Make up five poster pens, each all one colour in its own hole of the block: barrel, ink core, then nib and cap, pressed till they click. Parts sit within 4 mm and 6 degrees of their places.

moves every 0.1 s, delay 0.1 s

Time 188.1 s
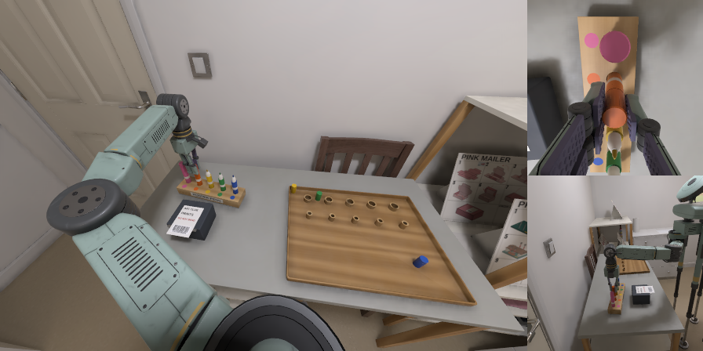C542 R431614382500600501529499596019e427566292

hold
hold
R500510500
R500504500
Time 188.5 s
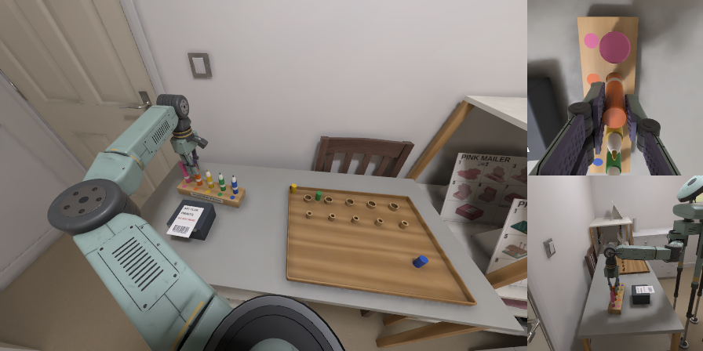C542 R430614382500600501529500596019e427566293

R500502501
R500501501500500500514
R500501500
hold
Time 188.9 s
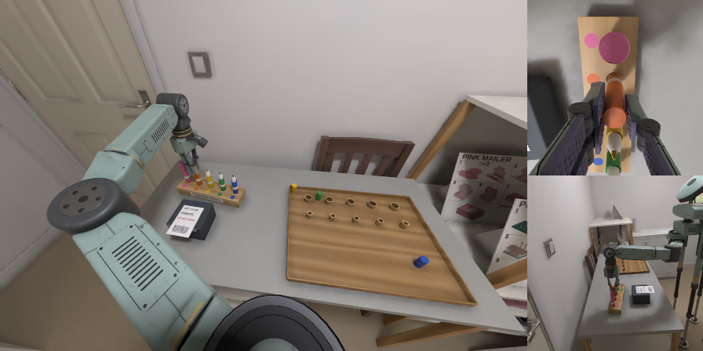C543 R431614381500600500529500596023e427566292

hold
hold
hold
R500486500
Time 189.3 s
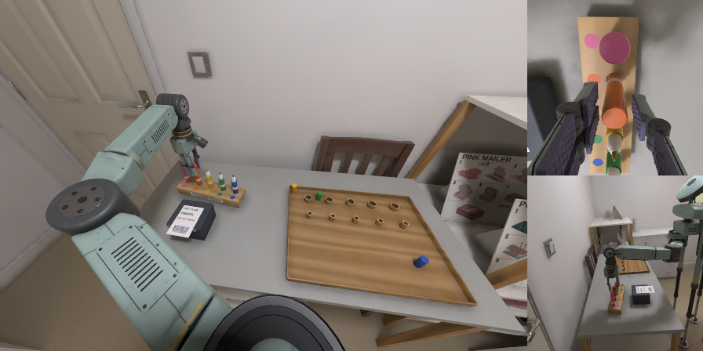C543 R431614381500600500529500596034e427566292

R502471500
R511460500
R524461499
R539475499
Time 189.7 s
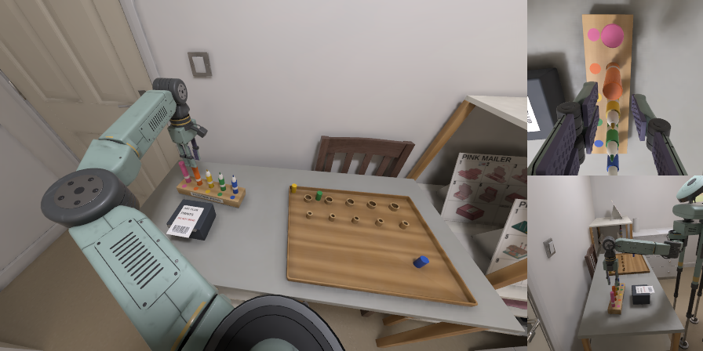C543 R435599381500600500529500596034e430558293

R551492499
R554506499
R555512499
R554514499
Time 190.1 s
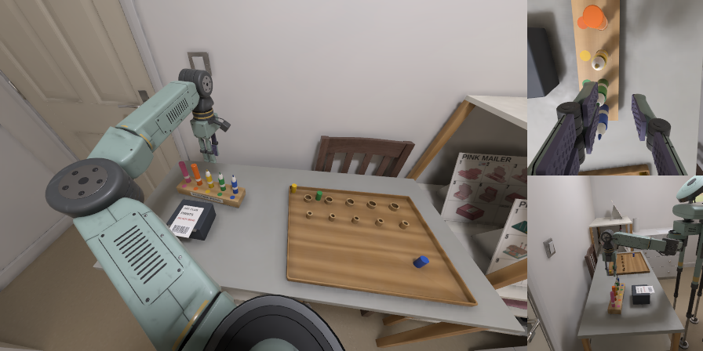C543 R458599380499600500529500596034e433557296

R555515499
R555516498
R556516498
R555515499500500499500
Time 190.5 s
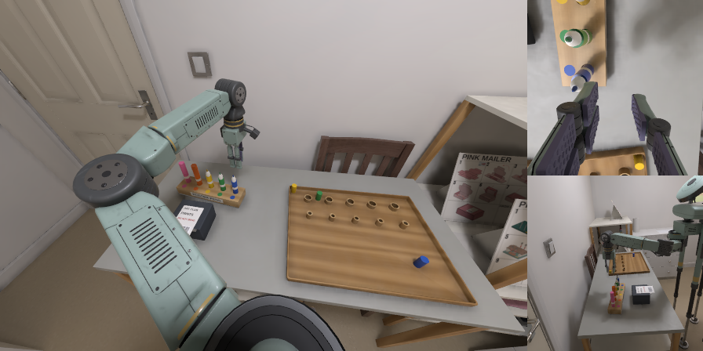C543 R481606380499600500529500596034e437559302

R555515499
R555515499
R554515499
R554516499
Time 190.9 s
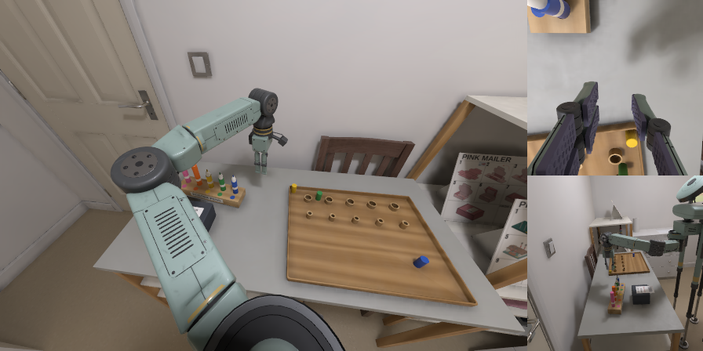C543 R505612379500600500529500596034e446561311

R554518499
R553522499
R548524499
R535525499
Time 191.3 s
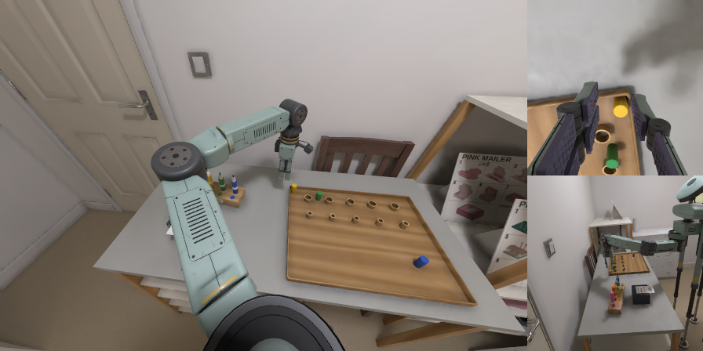C543 R527621378500600500529500596034e459565320

R520522499
R508514499
R503505500
hold
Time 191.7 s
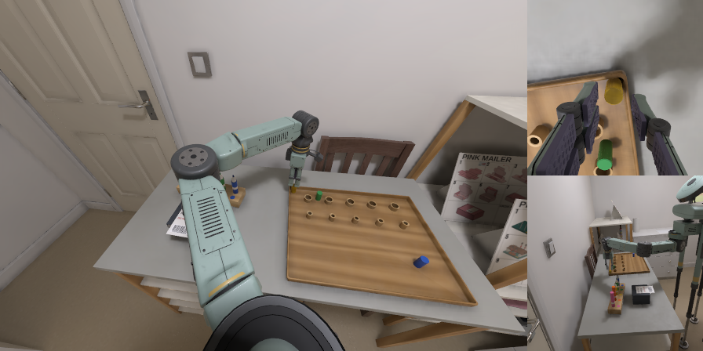C543 R533628378500600500529500596034e462567322

hold
R500509499
R501517498500500500494
R501519498
R500515499
